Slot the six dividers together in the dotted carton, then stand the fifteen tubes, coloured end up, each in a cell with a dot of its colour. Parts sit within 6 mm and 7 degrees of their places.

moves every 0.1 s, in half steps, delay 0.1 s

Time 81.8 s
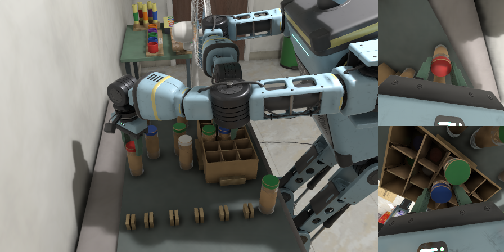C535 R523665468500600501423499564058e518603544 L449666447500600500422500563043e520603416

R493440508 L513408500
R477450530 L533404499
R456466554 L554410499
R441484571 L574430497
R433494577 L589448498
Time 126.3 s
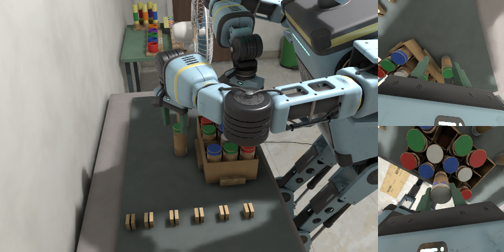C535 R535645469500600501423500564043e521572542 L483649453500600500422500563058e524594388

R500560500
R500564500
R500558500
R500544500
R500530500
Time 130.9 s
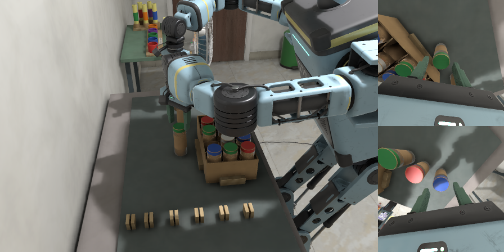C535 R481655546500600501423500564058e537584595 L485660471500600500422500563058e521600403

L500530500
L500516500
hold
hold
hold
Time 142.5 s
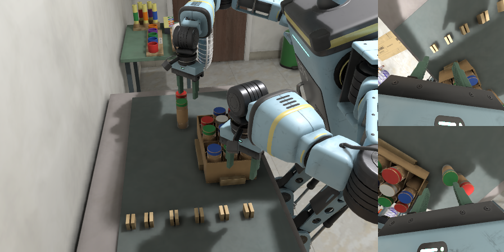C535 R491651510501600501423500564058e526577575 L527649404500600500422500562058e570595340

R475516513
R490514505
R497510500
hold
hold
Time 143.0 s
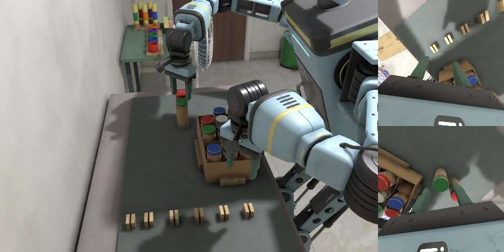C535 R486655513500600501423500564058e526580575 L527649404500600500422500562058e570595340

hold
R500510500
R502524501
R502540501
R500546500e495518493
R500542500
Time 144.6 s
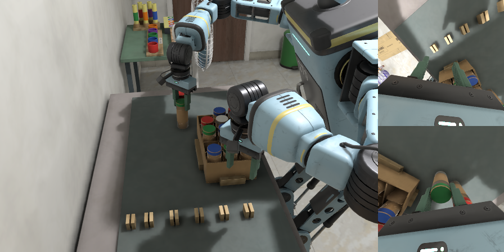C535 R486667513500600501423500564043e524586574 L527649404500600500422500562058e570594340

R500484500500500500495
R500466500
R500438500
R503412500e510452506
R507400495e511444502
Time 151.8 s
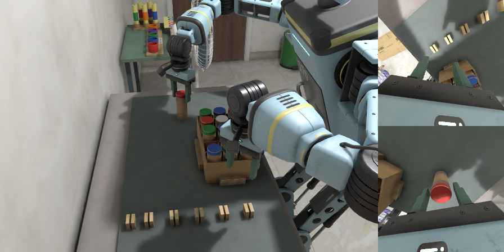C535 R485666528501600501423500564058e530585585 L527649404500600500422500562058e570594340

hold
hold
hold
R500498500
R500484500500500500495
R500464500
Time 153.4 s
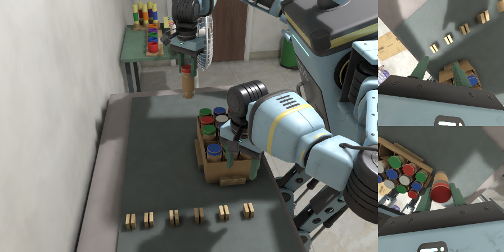C535 R494628505500600501423500564043e529565574 L527649404501600500422501562058e570595340

R535490401e483486422
R536500399e484494420
R536502399e489492414
R535500401
R535500401
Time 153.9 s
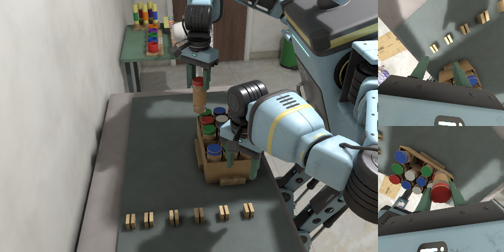C535 R503627477500600501423499564043e525562552 L527649404500600500422500562058e570595340

R535502404
R531512415498500499500e503508423
R523526433e505508439
R511544462e497522461
R503558487e493528483
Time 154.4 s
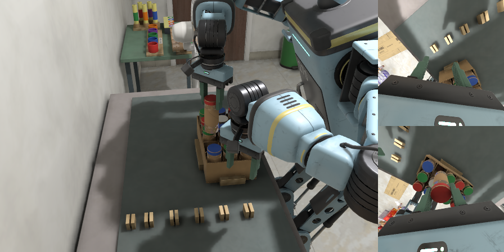C535 R511631454501600501423500564043e525563530 L527649404500600500422500562058e570594340

R500552500
R499538502
R502526501
R500514500
hold
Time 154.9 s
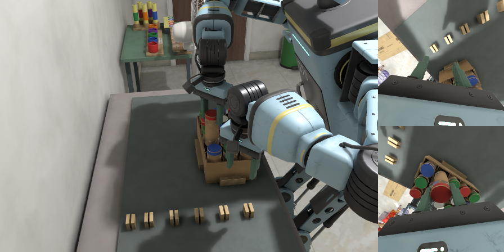C535 R511642454501600501423500564043e523569528 L527649404500600500422500562058e570594340

hold
hold
R500510500
R500520500
R500530500
R499536502
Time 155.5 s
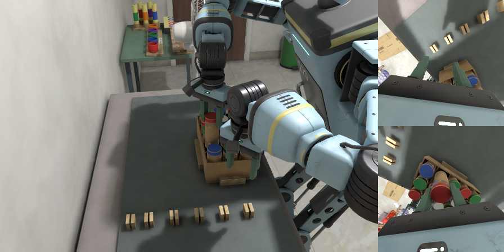C535 R511645454501600501423500564043e523571527 L527649404500600500422500562058e570594340

R500550500
R500560500e495528490
R498562499e496528489
R497556500
R500544500
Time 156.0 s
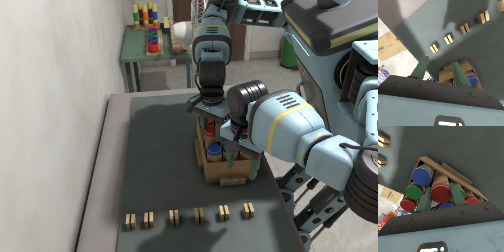C535 R511659454501600501423500564043e521578525 L527649404500600500422500562058e570595340

R500528500
R500514500
hold
hold
hold
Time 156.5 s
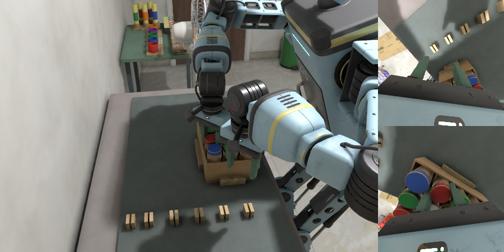C535 R511665454501600501423500564043e521582525 L528649404500600500422500562058e570595340

R499506502500500500515
hold
hold
hold
R501490498
R501476498
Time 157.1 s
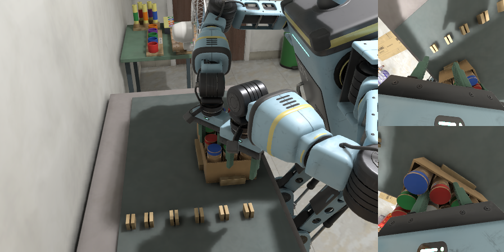C535 R510666454501600501423500564058e521583525 L527649404500600500422500562058e570595340

R500452500
R500424503e506454511
R501410514e508444525
R498412533e506446545
R496432560e503456564
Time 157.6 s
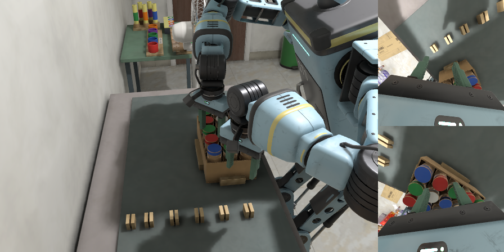C535 R510650455500600500423500564058e522573528 L527649404500600500422500562058e570594340

R494454584e502466584
R493476600e503478595
R492488604e507488599
R491490603e515490600
R492496604e519496598
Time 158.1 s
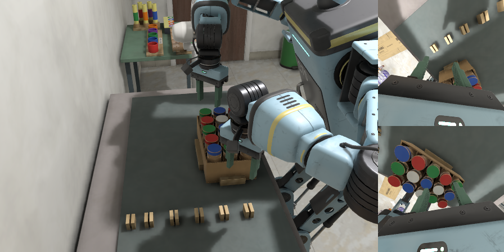C535 R509638478500600500423500564058e523565551 L527649404500600500422500562058e570594340

R492494598e522500591
R492492588e526498580
R497496571
R496496547
R498500524
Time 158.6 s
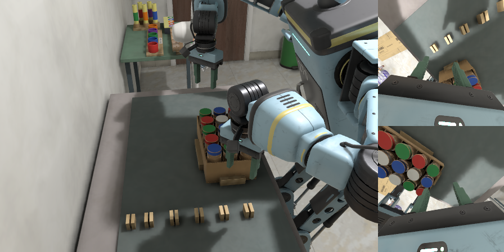C535 R508637503501600500423500564058e530565575 L527649404500600500422500562058e570594340

hold
R499498502
hold
R500500500
hold
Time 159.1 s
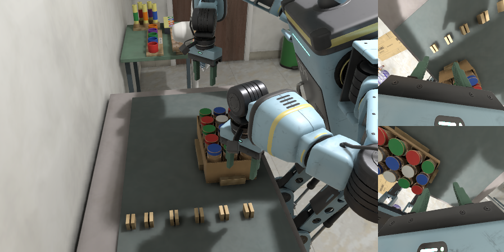C535 R507637506501600501423500564058e531565577 L527649404500600500422500562058e570594340

hold
hold
hold
hold
hold
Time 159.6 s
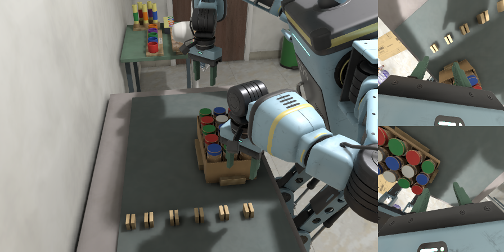C535 R507637506501600501423500564058e531565577 L527649404500600500422500562058e570594340

hold
hold
hold
hold
hold
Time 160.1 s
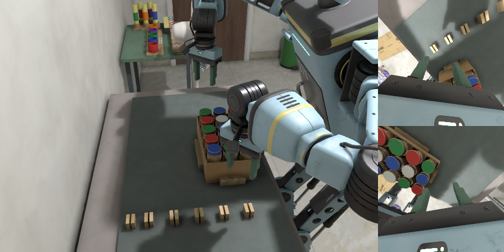C535 R508637506501600501423500564058e531565577 L527649404500600500422500562058e570594340

done
